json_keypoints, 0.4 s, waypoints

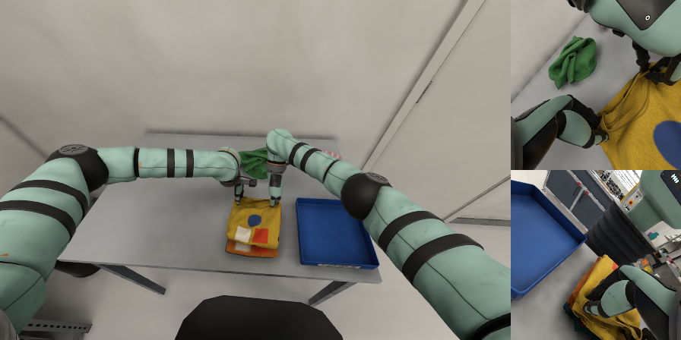R 467 -30 69, 3 0 -100, -100 9 -3, 1, tips 10 30 105, 16 42 105, 4 45 106. L 463 96 66, -41 -2 -91, -91 4 41, 0, tips 13 -30 105, 19 -43 106, 4 -42 106. Base. Camera 111 7 629, 66 6 -75, 8 -100 0
{"right": {"points": [462.8, -29.8, 189.0, 477.1, -30.5, 69.4, 456.4, -28.6, 68.7], "thumb": [10.2, 29.7, 105.4], "index": [16.1, 41.7, 105.2], "middle": [3.6, 44.6, 105.6]}, "left": {"points": [512.1, 99.0, 175.4, 454.2, 96.9, 69.8, 472.5, 96.1, 61.7], "thumb": [13.1, -30.1, 105.2], "index": [19.4, -42.6, 105.6], "middle": [4.1, -42.4, 105.5]}, "base": [0.0, 0.0, 0.000]}

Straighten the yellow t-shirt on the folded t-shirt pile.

{"right": {"points": [460.4, -30.3, 186.7, 474.3, -30.9, 67.1, 454.4, -29.0, 66.5], "thumb": [14.2, 49.2, 98.6], "index": [16.3, 32.5, 101.0], "middle": [4.2, 39.5, 102.4]}, "left": {"points": [505.3, 98.9, 171.6, 447.3, 96.9, 66.1, 465.6, 96.0, 58.0], "thumb": [14.4, -47.1, 99.3], "index": [16.9, -32.2, 101.1], "middle": [4.0, -37.9, 103.1]}, "base": [-0.1, 0.0, 0.000]}
